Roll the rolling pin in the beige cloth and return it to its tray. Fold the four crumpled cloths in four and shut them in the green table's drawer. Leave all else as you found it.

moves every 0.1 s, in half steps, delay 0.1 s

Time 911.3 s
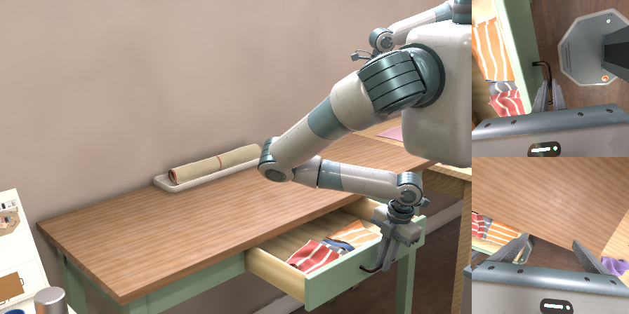C520 R609636712494600506558498581119e694543706 L592710594485597519561524425011e521627597

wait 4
L496500501
L490500509503502501500
L480498521506502504500
L466498538509502508500
L454498553512502511500
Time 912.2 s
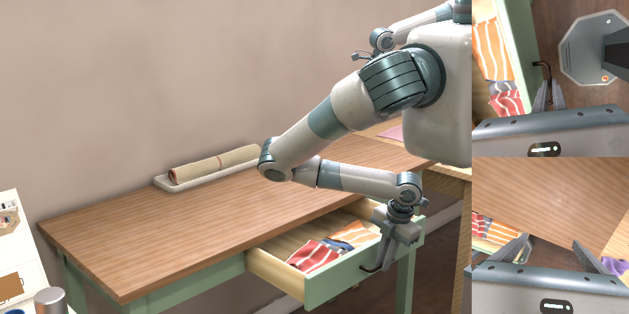C520 R610636711494600506558498581119e694543706 L591710595484597519562525425011e520627597

L448498559512504511500
L448498561514504510500
L448498561514504510500
L448498561514504512500
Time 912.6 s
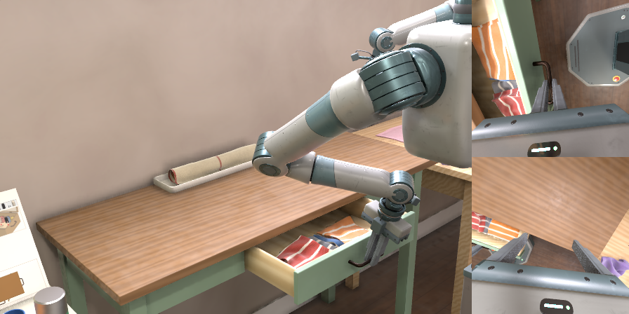C520 R609636712494600506558498581119e694543707 L584710603481595524561531427011e517623597

L447498562517504513500
L448498561518504515500
L448498561518504515500
L447498562518504517500
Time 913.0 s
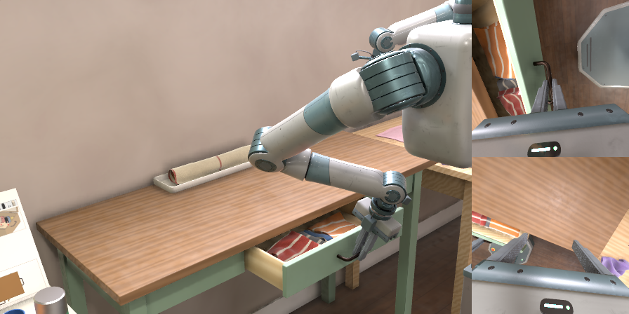C520 R609636711494600506558498581119e694543707 L577710611475592530559539429011e515620598

L447498562518504515500
L447498562520504515500
L448498561520504515500
L448496561518504515500
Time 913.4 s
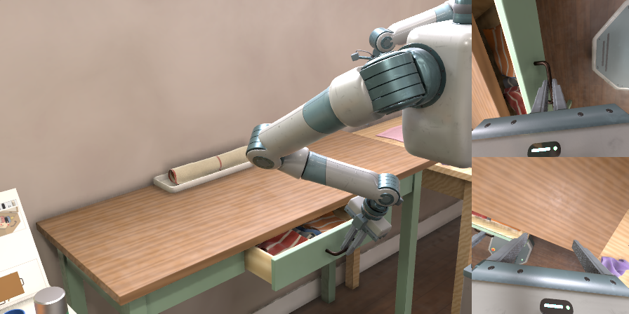C520 R609636712494600506558498581119e694543707 L570710620469587538556549433011e514618598

L448496561513504513500
L450496559509502510500
L450496559
L452496558
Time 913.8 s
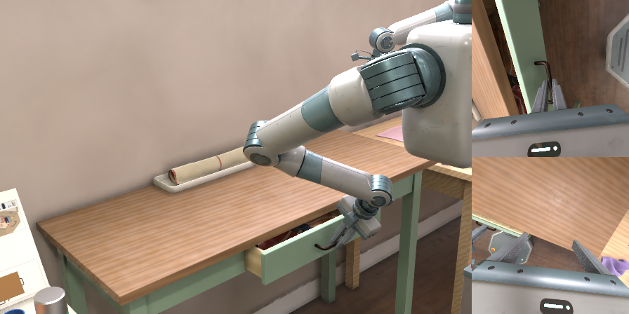C520 R609636711494600506558498581119e694543707 L563710629465583542553555436011e512616599

L450496559
L454496553
L461496547
L469496533
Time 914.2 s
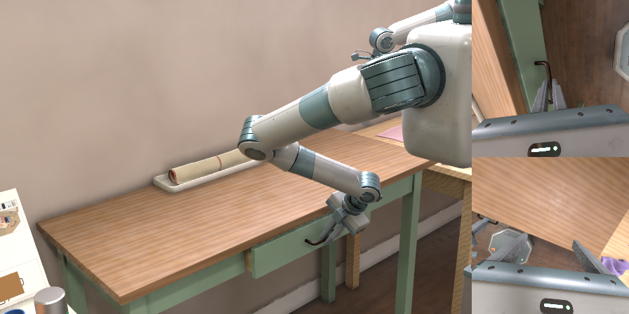C520 R609636711494600506558498581119e694543706 L557710636464583543553556436011e508612599

hold
hold
hold
hold
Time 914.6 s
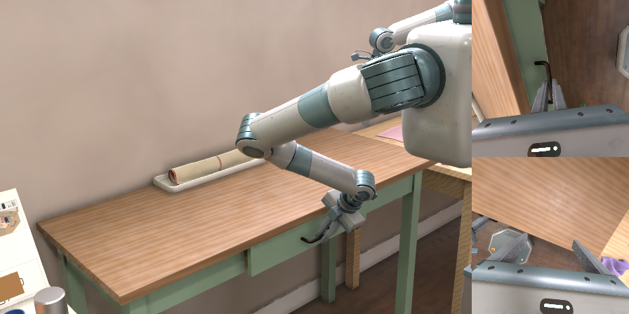C520 R609636711494600506558498581119e694543706 L555710639464583543553556436011e507610598

L490496508
L489496510
L486496515e493502492
L485496518504504505500e491508486
L483496518e489512480
L483496518e489512480
